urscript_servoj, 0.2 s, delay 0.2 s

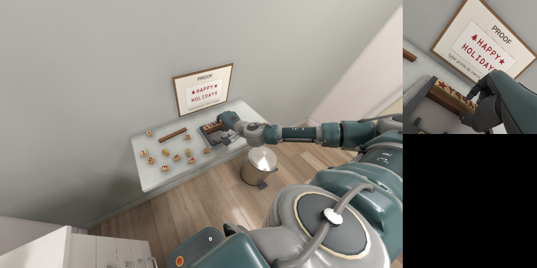R joints 77 94 -110 125 -18 -34 104, 485 -355 889, 50 -2 -87, 87 -2 50, 13, tips 15 27 125, 15 67 126, 6 43 74, -10 40 66, -22 39 59. Torso joints 663. Camera 119 -43 1380, 56 -31 -77, -49 -87 0
servoj([1.3524, 1.6427, -1.9216, 2.1738, -0.3089, -0.5878, 1.8114])
rq_move(220)
set_thumb([0.015, 0.027, 0.125])
set_index([0.015, 0.067, 0.126])
set_middle([0.006, 0.043, 0.074])
set_ring([-0.010, 0.040, 0.066])
set_little([-0.022, 0.039, 0.059])
set_torso([0.663])

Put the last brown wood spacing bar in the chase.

servoj([1.3864, 1.5165, -1.7896, 2.2279, 0.1770, -0.7305, 1.4483])
rq_move(225)
set_thumb([0.015, 0.028, 0.125])
set_index([0.015, 0.066, 0.126])
set_little([-0.021, 0.039, 0.059])
